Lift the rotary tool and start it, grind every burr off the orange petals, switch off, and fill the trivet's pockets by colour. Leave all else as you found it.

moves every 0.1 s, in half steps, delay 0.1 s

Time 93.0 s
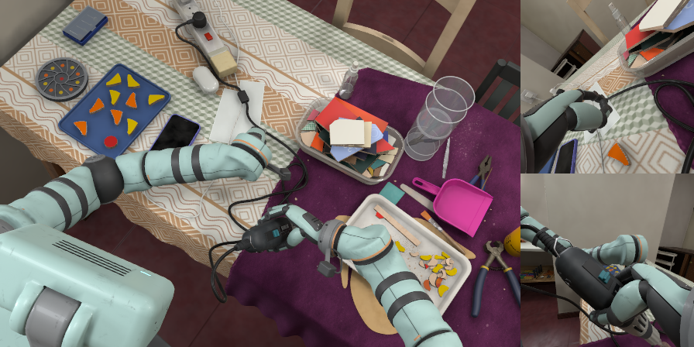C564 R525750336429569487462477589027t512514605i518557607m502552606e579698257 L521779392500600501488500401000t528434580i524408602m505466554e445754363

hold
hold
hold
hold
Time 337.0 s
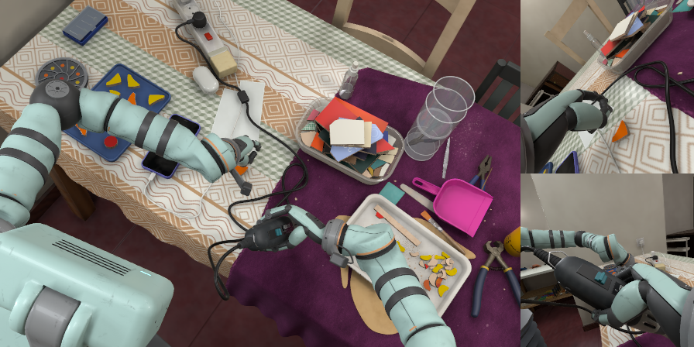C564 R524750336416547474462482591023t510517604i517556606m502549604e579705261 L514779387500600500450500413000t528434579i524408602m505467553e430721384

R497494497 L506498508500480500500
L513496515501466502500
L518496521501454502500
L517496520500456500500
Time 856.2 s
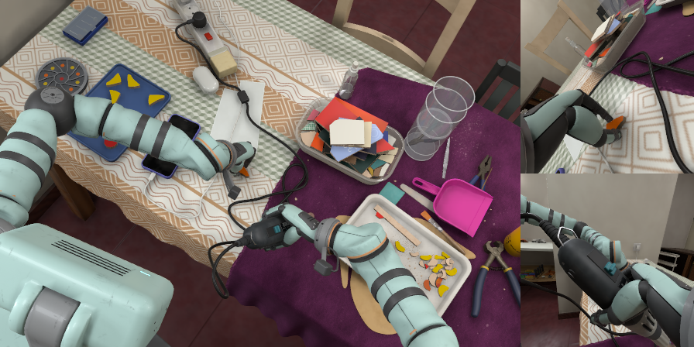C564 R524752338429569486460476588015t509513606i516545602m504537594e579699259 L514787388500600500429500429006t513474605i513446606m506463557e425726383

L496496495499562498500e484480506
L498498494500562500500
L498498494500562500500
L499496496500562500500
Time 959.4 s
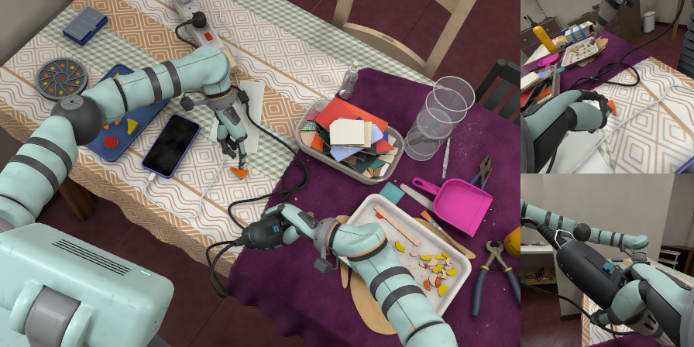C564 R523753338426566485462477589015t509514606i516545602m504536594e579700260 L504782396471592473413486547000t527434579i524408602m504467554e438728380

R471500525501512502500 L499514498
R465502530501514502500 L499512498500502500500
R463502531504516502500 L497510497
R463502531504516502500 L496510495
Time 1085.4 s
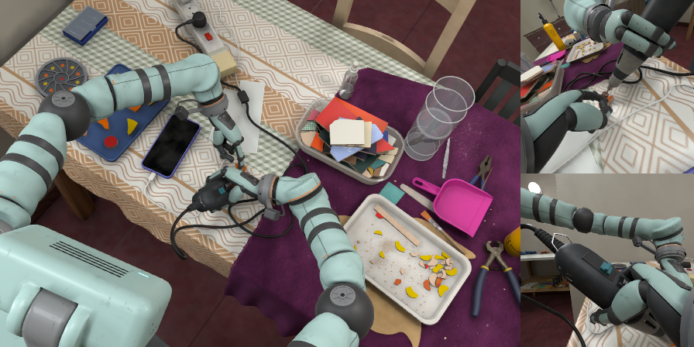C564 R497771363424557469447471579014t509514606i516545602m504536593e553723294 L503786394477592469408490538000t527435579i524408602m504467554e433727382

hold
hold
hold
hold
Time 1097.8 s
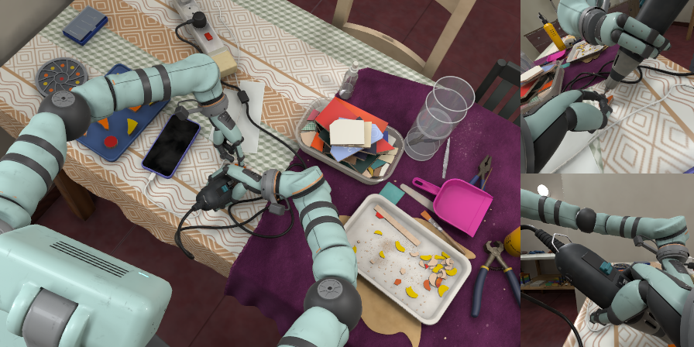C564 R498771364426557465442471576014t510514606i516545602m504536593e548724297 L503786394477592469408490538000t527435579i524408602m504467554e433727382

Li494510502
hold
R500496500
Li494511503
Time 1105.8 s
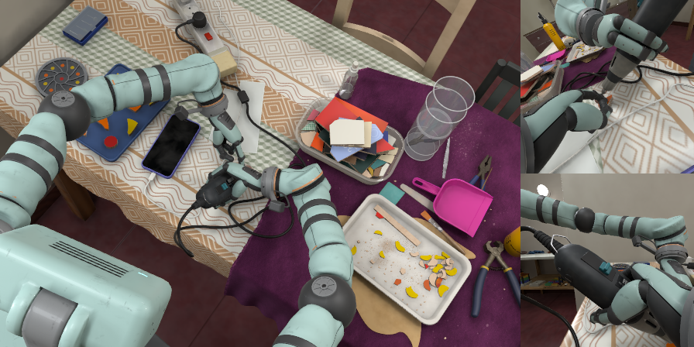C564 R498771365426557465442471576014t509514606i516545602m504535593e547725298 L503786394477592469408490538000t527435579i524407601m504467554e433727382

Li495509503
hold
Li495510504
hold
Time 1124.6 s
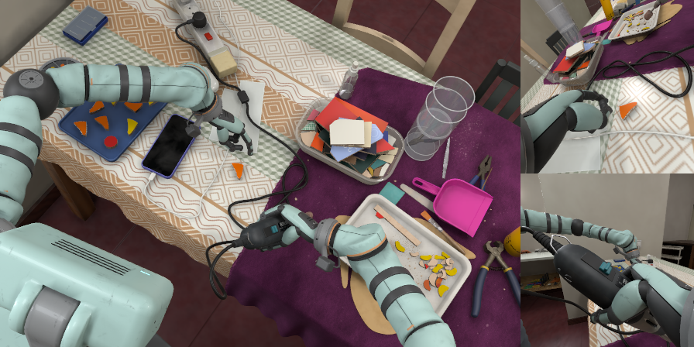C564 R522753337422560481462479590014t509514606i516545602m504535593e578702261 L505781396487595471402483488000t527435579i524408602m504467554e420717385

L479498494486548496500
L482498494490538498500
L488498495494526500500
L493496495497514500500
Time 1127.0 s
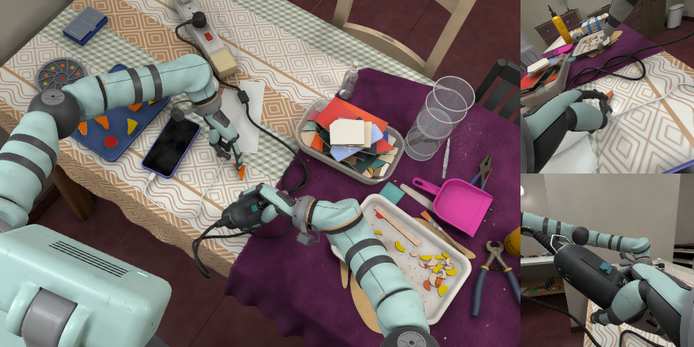C564 R512756350421557477457475587014t509514606i516545602m504535593e572710276 L501787396479592467405489529000t527435579i529404600m504467554e428727382

R473506533503494503500 Li495505503
R475506529503496503500 Li494504502
R480504520 Li493506503
R486504512 Li492507503
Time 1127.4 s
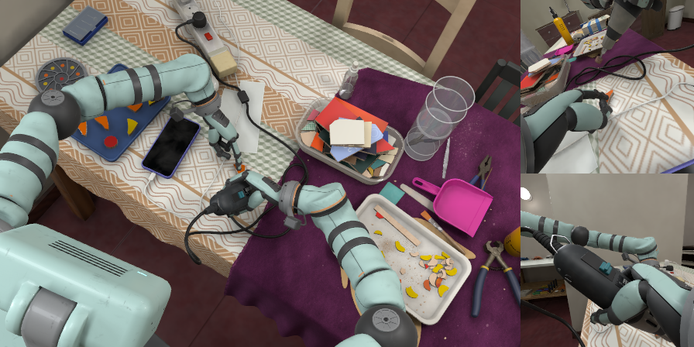C564 R505759358420554474453472584014t509514606i516545602m504535593e564715285 L501787396480592467405490529000t527435579i529404600m504467554e428727382

R491504505
R491504502 Li491508503
R491506502 Li491509504
R493506504 Li491509504
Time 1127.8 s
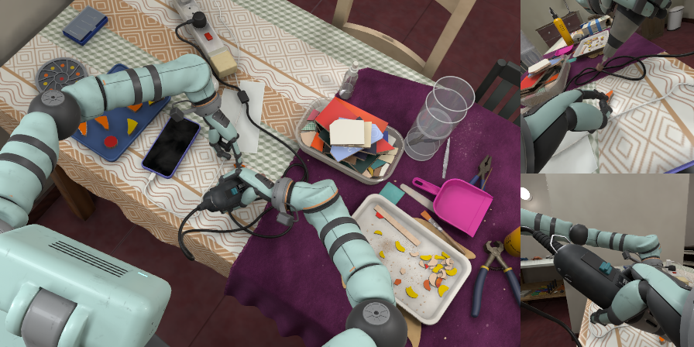C564 R503761359420554474454472584014t509514606i516545602m504535593e563717287 L501787396480592467405490529000t527435579i528405600m504467554e428727382

R493504504502500499500 Li490510504
R493504504
R491504502 Li490511503
R491504502500500500500 Li489511503
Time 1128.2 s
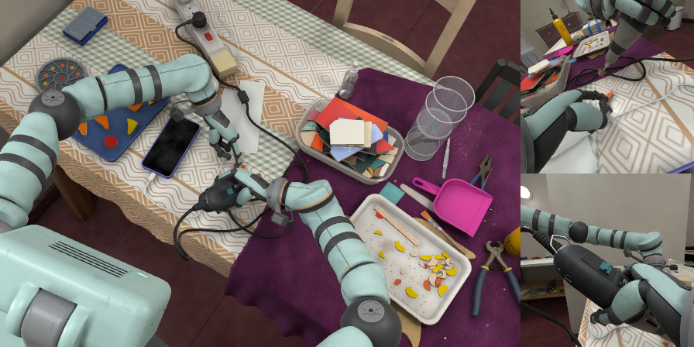C564 R501763360420555475454471584014t509514606i516545602m504535593e561718288 L501787396480592467405490530000t527435579i527405601m504467554e428728382

R493504504 Li489511503
R493506504 Li489511503
R491506502 Li489512503
R493504504
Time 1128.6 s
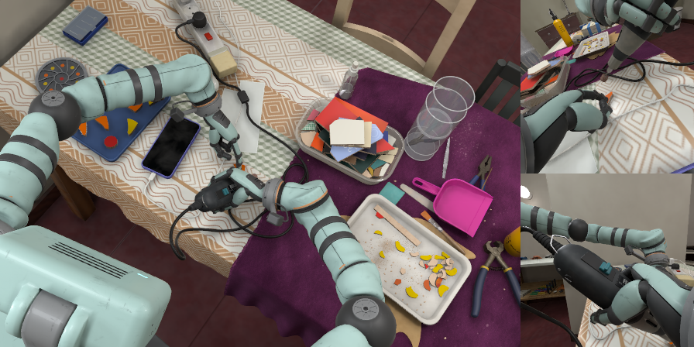C564 R498765361420554475454471584014t509514606i516545602m504535593e559721289 L501787395480592467405490530000t527435579i526406601m504467554e428728382

R495502504
R497500503 Li489512504
hold
Li489513504
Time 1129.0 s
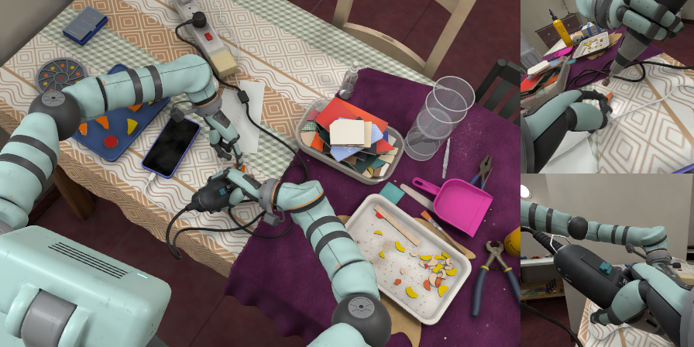C564 R497766361420554475454471584014t509514606i516545602m504535593e558721290 L501787395480592467405490530000t527435579i525406601m504467554e428728382

Li489514504
hold
Li489514504
R500496500
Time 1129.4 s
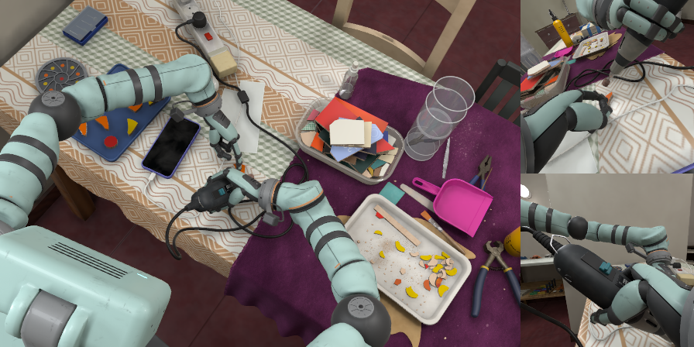C564 R497766361420554475454471584014t509514606i516545602m504535593e558721290 L501786395480592467405490530000t527435579i525406602m504467554e428728382

hold
Li489514503
R500500500500496500500
R500508500497492500500
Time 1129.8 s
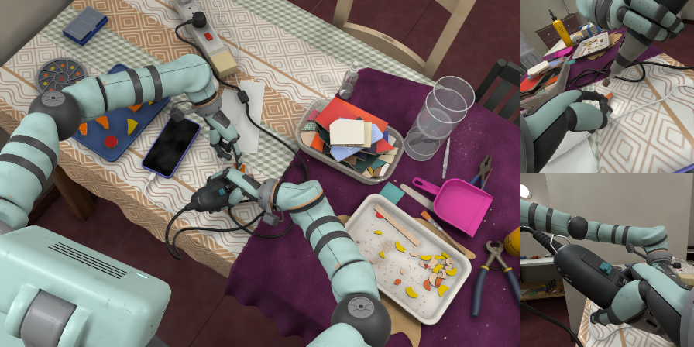C564 R497766361420554475454471584014t509514606i516545602m504535593e558721290 L501786395480592467405490530000t527435579i525406602m504467554e428728382

R498512501496492501500 Li489515503
R497508503
R496502501500498500500
R496500501 Li489515504
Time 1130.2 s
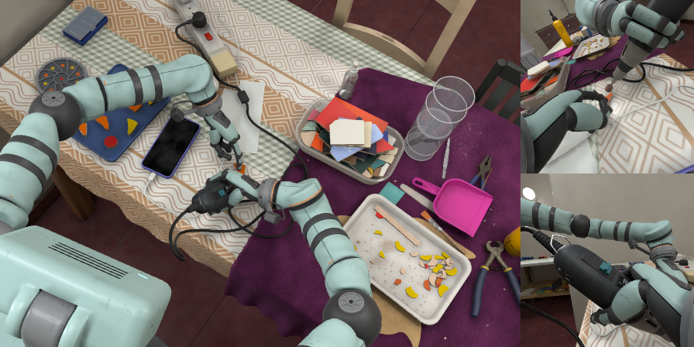C564 R496769361421553470450472582014t509514606i516545602m504535593e555724292 L501786395480592467405491530000t527435579i524407601m504467554e428728382

Li489516504
R498498501
hold
R500498500
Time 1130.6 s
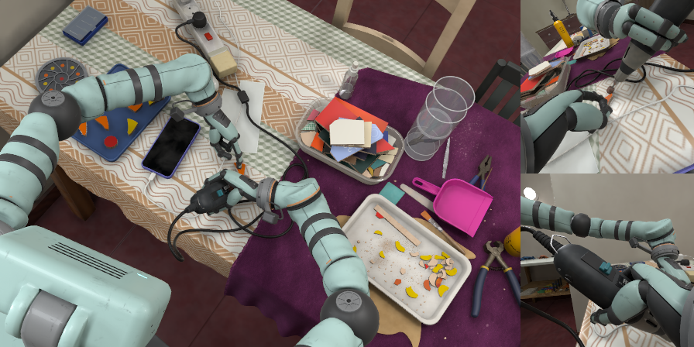C564 R496769361421553470450472582014t509514606i516545602m504535593e555724293 L501786395481592467405491530000t527435579i522408602m504467554e428727382

hold
hold
hold
hold
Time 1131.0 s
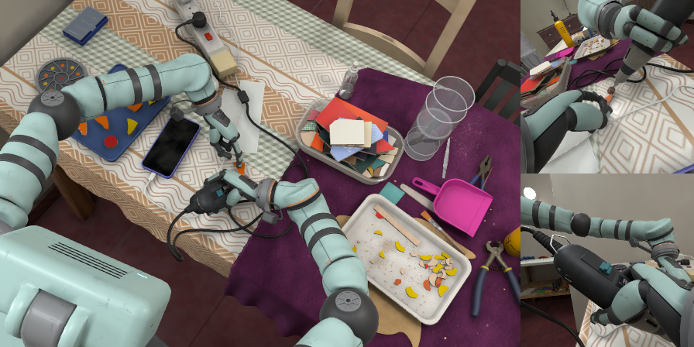C564 R496770361421553470450472582014t509514606i516545602m504535593e555724293 L501786396481592467405491530000t527435579i521408602m504467554e428727382

R501496502499498498500 Li493514503
R503496503
R501494504 Li494514503
hold
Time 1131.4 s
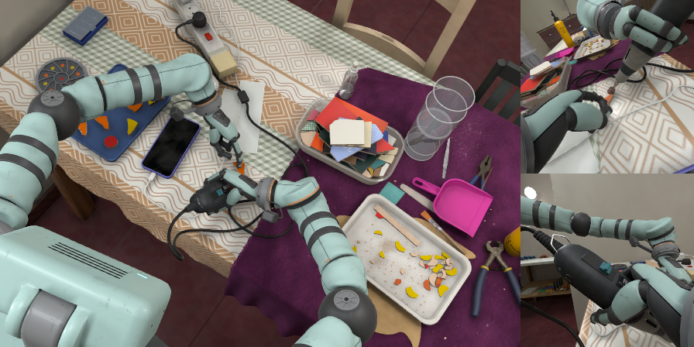C564 R496770362421553469449473581014t509514606i516545602m504535593e554724293 L501786396481592467405491530000t527435579i521408602m504467554e428727382

R503496503500498500500
Li495513503
hold
Li495512503
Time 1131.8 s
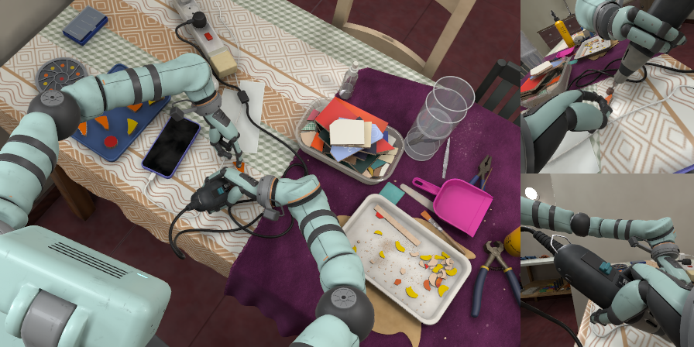C564 R496770362421553468448473581014t509514606i516545602m504535593e553724294 L501786396481592467405491529000t527435579i521409602m504467554e428727382

Li496512503
Li496511503
hold
Li497511503
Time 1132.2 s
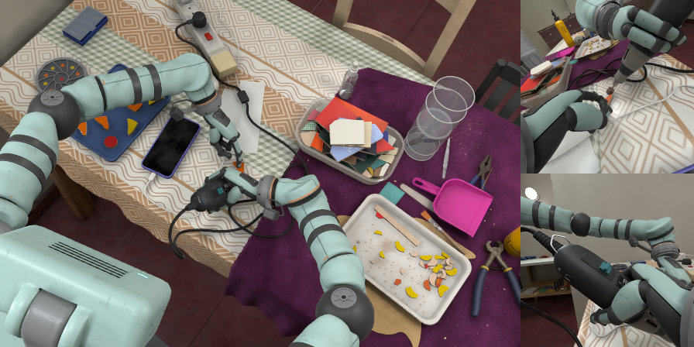C564 R496770362421553468448473581014t509514606i516545602m504535593e553724294 L501786396481592467405491529000t527435579i522409602m504467554e428727382

hold
hold
Li495511503
R502496499502498499500
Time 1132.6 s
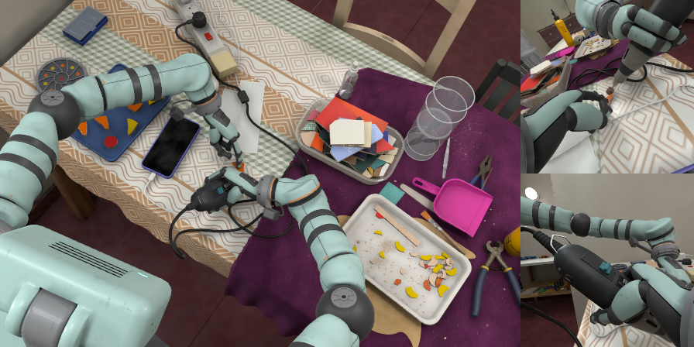C564 R496770362421553468448473581014t509514606i516545602m504535593e553724294 L501786396481592467405491529000t527435579i524408602m504467554e428727382

hold
R502496499500498500500
Li495510503
R502496499500498500500
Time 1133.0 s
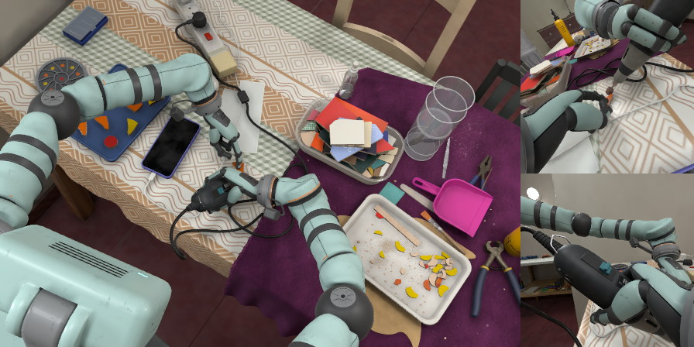C564 R496770362422553467447472580014t509514606i516545602m504535593e553724294 L501786396481592467405491529000t527435579i525408602m504467554e428727382

R503496497 Li494510503
R503496497500498500500
hold
R502496499502498499500
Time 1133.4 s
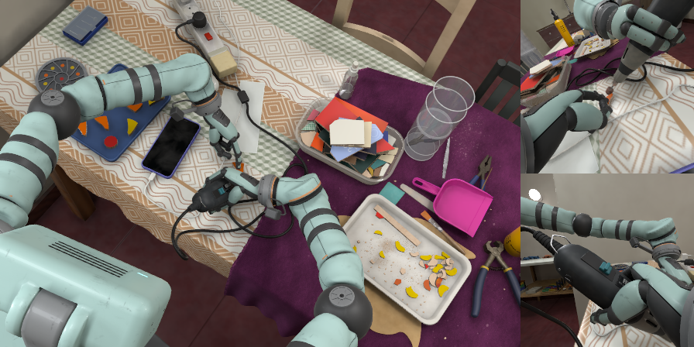C564 R496769362422553466447472580014t509514606i516545602m504535593e552724294 L501786396480592467405490529000t527435579i525408602m504467554e428727382

hold
R503496497500498500500 Li493511503
hold
R502496499499498498500
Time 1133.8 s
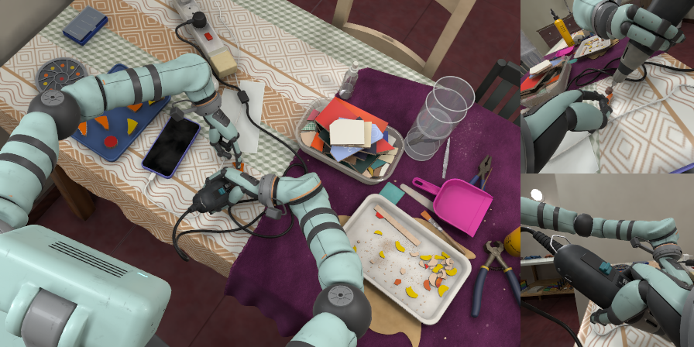C564 R497769362422553465446472579014t509514606i516545602m504535593e552724295 L501786396480592467405490529000t527435579i525408602m504467554e428727382

R502496499499496498500
R503496497 Li492510503
hold
R502498499502498499500
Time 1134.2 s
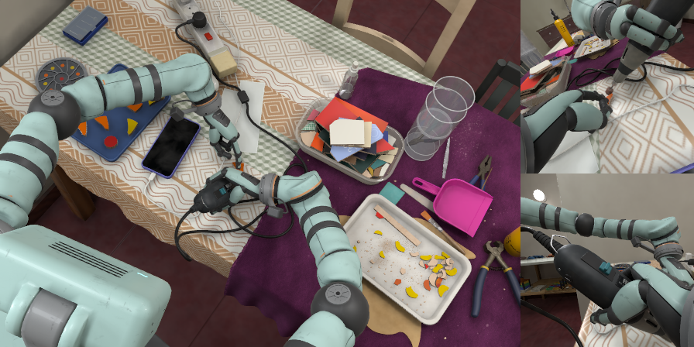C564 R497769362423553464444473578014t509514606i516545602m504535593e551724295 L501786396480592467405490529000t527435579i525408602m504467554e428727382

hold
R502496499500498500500
R503496497
R503496497500498500500
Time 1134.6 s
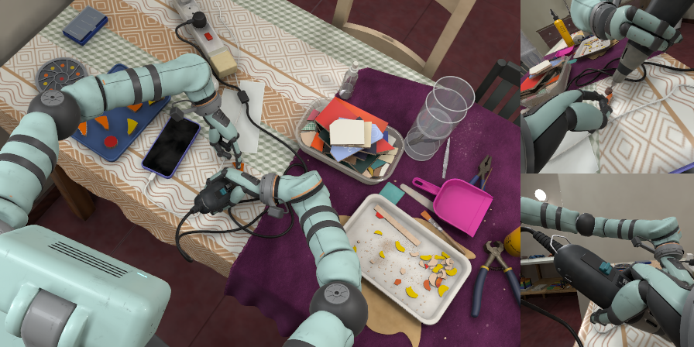C564 R497770361424553463443472578014t509514606i516545602m504535593e551724295 L501786396480592467405490529000t527435579i525408602m504467554e428727382

Li492511503
hold
hold
R502496499500498500500
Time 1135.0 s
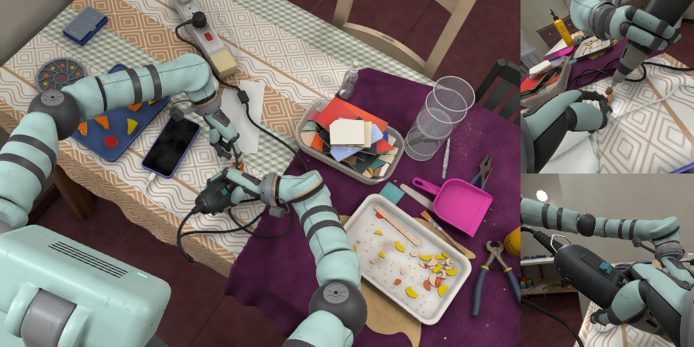C564 R498770361424553462443472577014t509514606i516545602m504535593e551724296 L501786396480592467405490530000t527435579i524408602m504467554e428727382

hold
R502496499502498499500
hold
hold
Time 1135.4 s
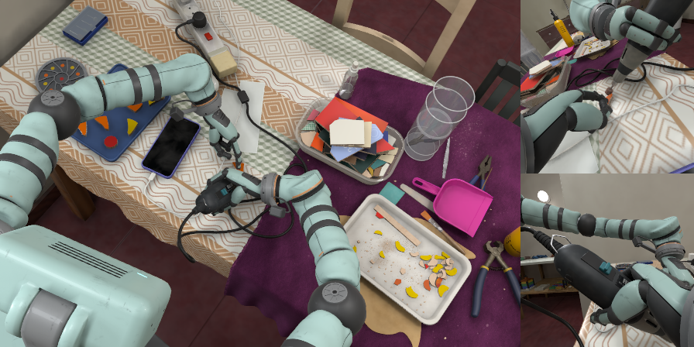C564 R498770361424553462442472576014t509514606i516545602m504535593e550724296 L501786396480592467405491530000t527435579i524408602m504467554e428727382

hold
R501496502
R501494502
hold
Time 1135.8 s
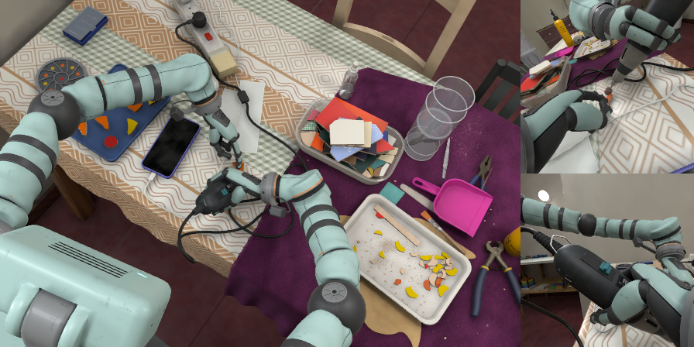C564 R498770361424553462442472576014t509514606i516545602m504535593e550725296 L501786396480592467405491530000t527435579i524408602m504467554e428727382

hold
R500496500
Li492511502
hold
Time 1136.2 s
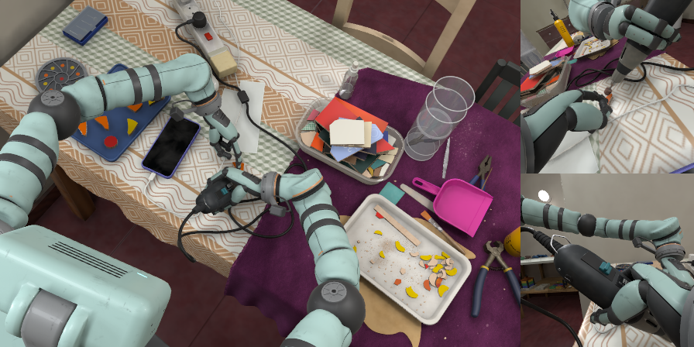C564 R498769362424553462442472576014t509514606i516545602m504535593e550724296 L501786396480592467405491530000t527435579i524408602m504467554e428727382

hold
Li492512503
Li492511503
hold
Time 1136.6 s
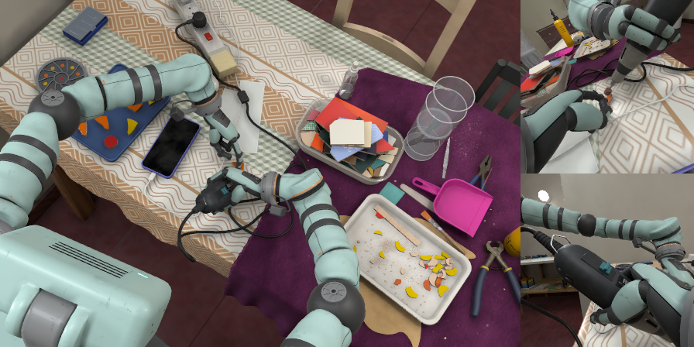C564 R498769362424553462442472576014t509514606i516545602m504535593e550724296 L501786396480592467405490530000t527435579i524408601m504467554e428727382

hold
hold
R500496500 Li493511504
hold
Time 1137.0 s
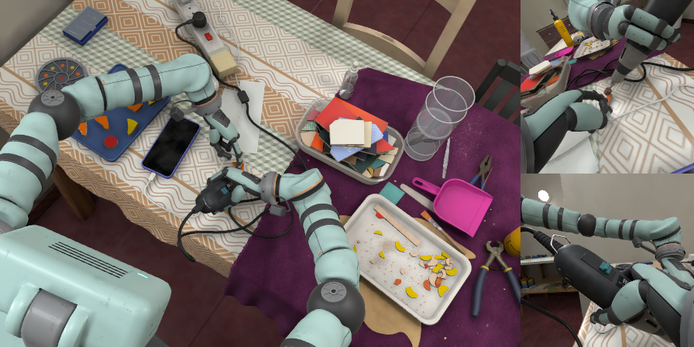C564 R498769362424553462442472576014t509514606i516545602m504535593e550724296 L501786396480592467405490530000t527435579i524408601m504467554e428727382

Li493512504
hold
hold
Li493511503
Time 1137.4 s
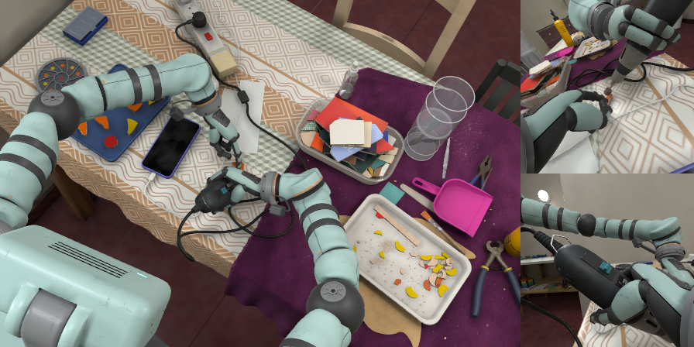C564 R498769362424553462442472576014t509514606i516545602m504535593e550724296 L501786396480592467405491530000t527435579i524408602m504467554e428727382

R501496502
hold
hold
hold
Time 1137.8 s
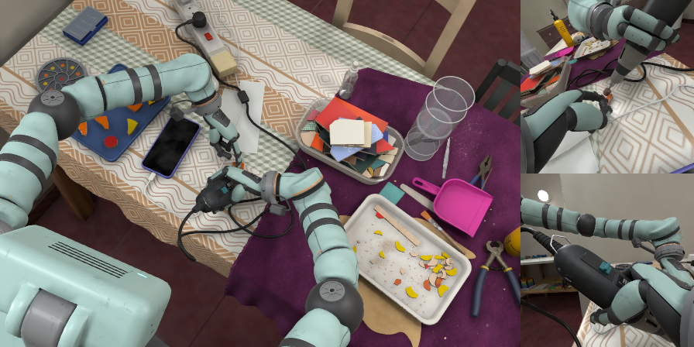C564 R498769362424553462442472576014t509514606i516545602m504535593e549725297 L501786396481592467405491530000t527435579i524408602m504467554e428727382

hold
hold
Li493511502
hold
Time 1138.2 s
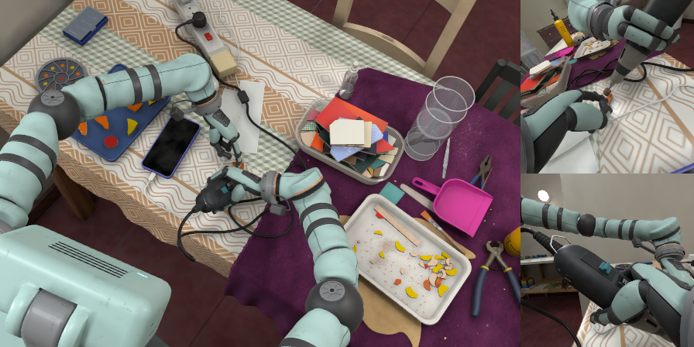C564 R498769362424553462442472576014t509514606i516545602m504535593e549725296 L501786396481592467405491529000t527435579i524408602m504467554e428727382

hold
hold
Li493512503
hold
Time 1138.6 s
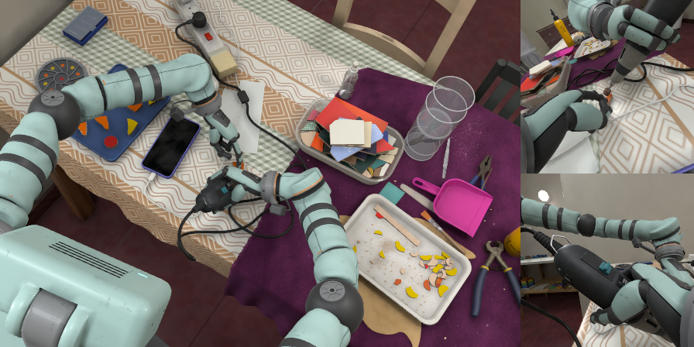C564 R498769362424553462442472576014t509514606i516545602m504535593e549725296 L501786396480592467405491529000t527435579i524408601m504467554e428727382

R500496500 Li493512503
hold
Li493513504
hold
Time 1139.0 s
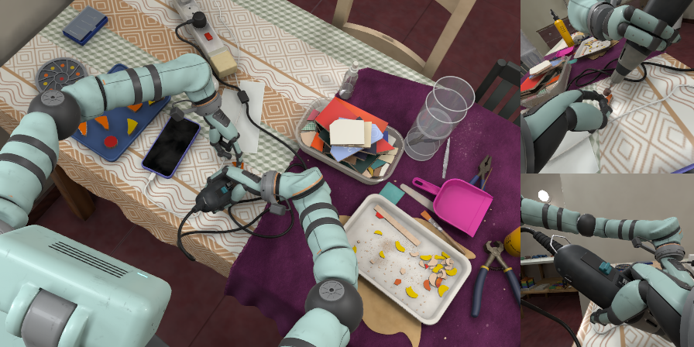C564 R498769362424553462442472576014t509514606i516545602m504535593e549725297 L501786396481592467405491529000t527435579i524408602m504467554e428727382

hold
Li494511503
R504496499
R510492497
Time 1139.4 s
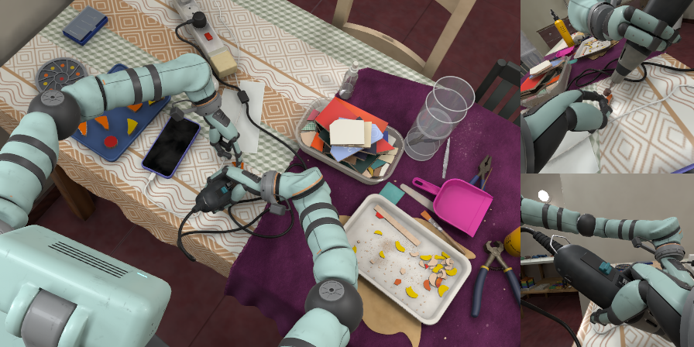C564 R498769362424553462442472576014t509514606i516545602m504535593e549725297 L501786396481592467405491529000t527435579i524408602m504467554e428727382

R521484485499504498500
R532474470497508497500
R545464454497512497500
R553456442496516495500
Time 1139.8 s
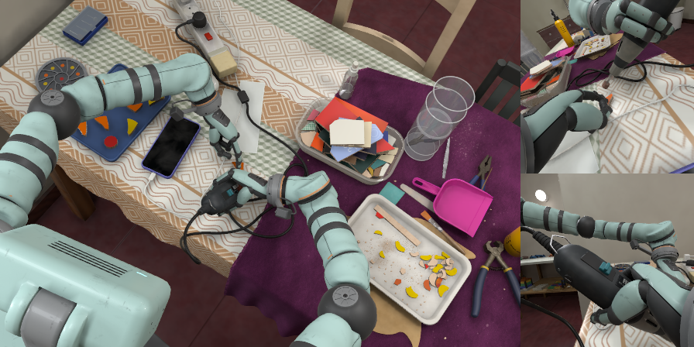C564 R502767359424554464444473578014t509514606i516545602m504535593e556721292 L501786396481592466405491529000t527435579i524408602m504467554e428727382

R559452437496518495500 L495506494i494511503e510490502
R558452435496518495500 L495494494
R553456436496518495500 L497482497506492510500
R547456441496516495500 L500474497509480508500i496508502
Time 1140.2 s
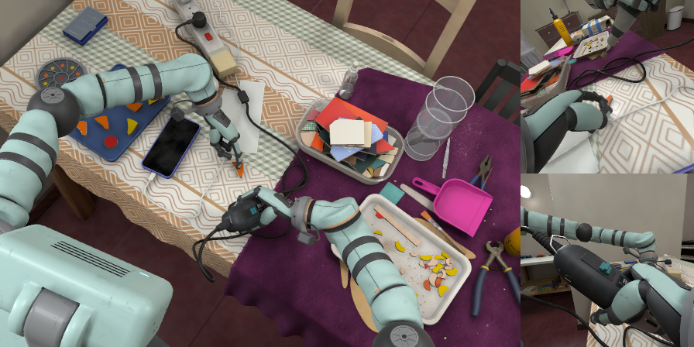C564 R513758346421555473454477586014t509514606i516545602m504535593e572710275 L501785395479592467405489529000t527435579i521411603m504467554e428726383

R535466455496510495500 L508476494512464505500i501499500
R522476471497506497500 L512484492514450504500i505493498
R511486485 L515492493514444504500i505492498
L516494494514444504500i504493498
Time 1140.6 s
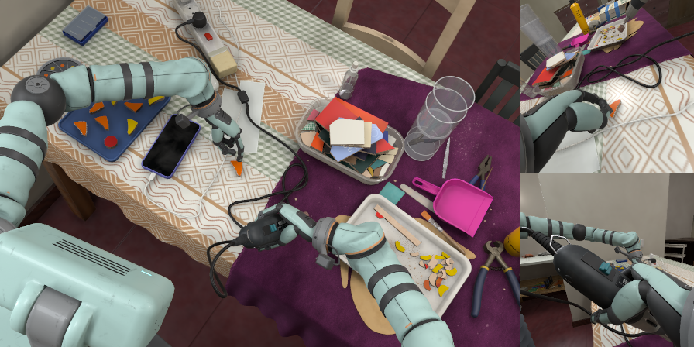C564 R522751337420557479462480590014t509514606i516545602m504535593e579702260 L503782395484594470402483497000t527435579i521413604m504467554e420717385

L518494493515444503500
L518494493515444503500i501498499
L518492493515442503500
L518492493515442503500
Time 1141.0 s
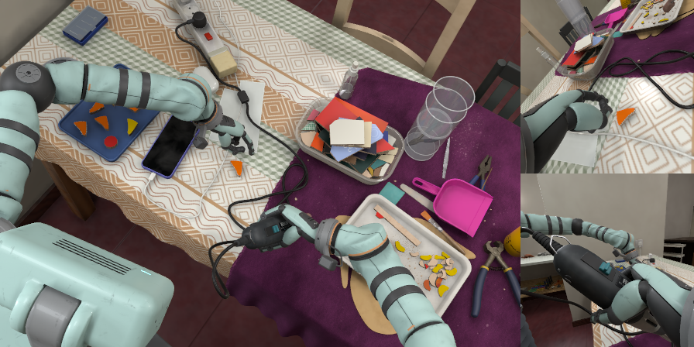C564 R522752337420557479462480590014t509514606i516545602m504535593e579702261 L507781394492597475410483460000t527435579i524408602m504467554e420711386

L518494493515442503500
L518494493515442503500
L520492493515442503500e556492492
L519494492515444503500e568492487
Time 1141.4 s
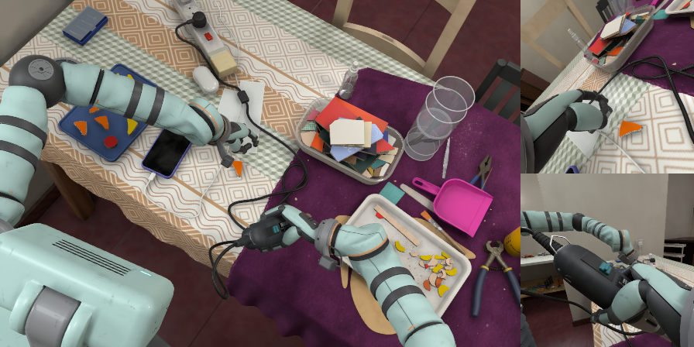C564 R522752337420557479462480590014t509514606i516545602m504535593e579702261 L512780393499599484436488424000t527435579i524408602m504467554e427706385

L519494492515442503500
L518494493514444504500
L515494493511454504500
L509496495510466502500
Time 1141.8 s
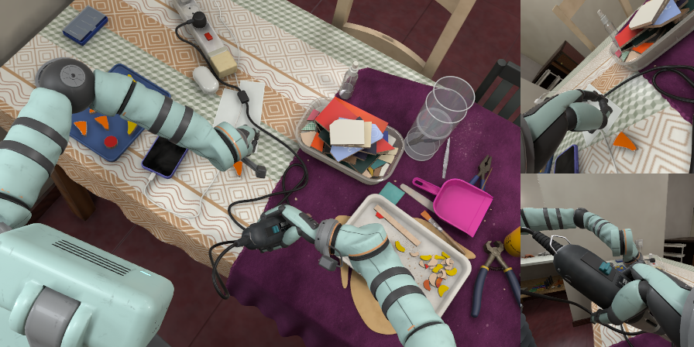C564 R522752337420556479462480590014t509514606i516545602m504535593e579702261 L516779392501600496473496404000t527435579i524408602m504467554e440705382

L505496496506482500500
hold
L496498498500498500500
hold
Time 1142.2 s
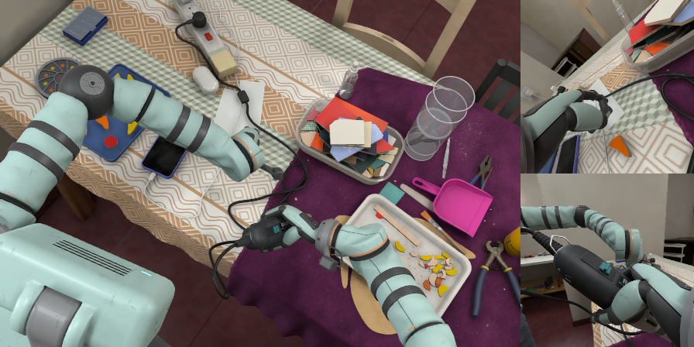C564 R522752337420556479462480590014t509514606i516545602m504535593e579702261 L518779392501600500489500401000t527435579i524408602m504467554e447704380

hold
L499496498
hold
hold
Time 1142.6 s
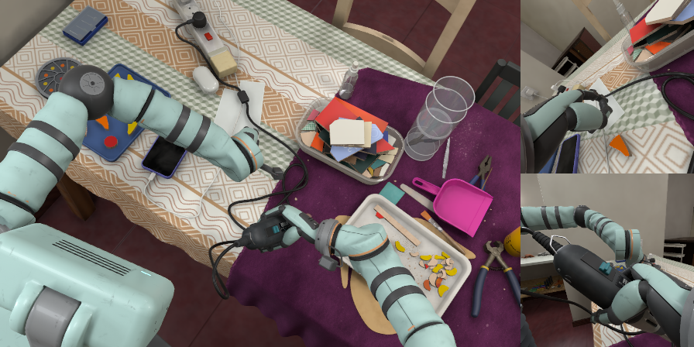C564 R522752337420556479462480590014t509514606i516545602m504535593e579702261 L518779392501600500489500401000t527435579i524408602m504467554e447704380

R496494498
hold
hold
hold
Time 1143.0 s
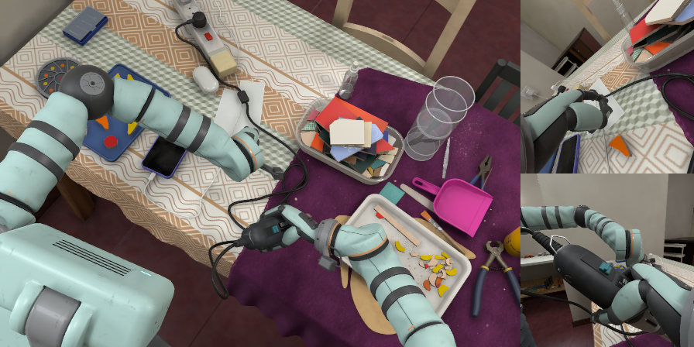C564 R522751337420556479462480590014t509514606i516545602m504535593e579702261 L518779392501600500489500401000t527435579i524408602m504467554e447704380

hold
L508498512
L516498525
R499496498 L519498531
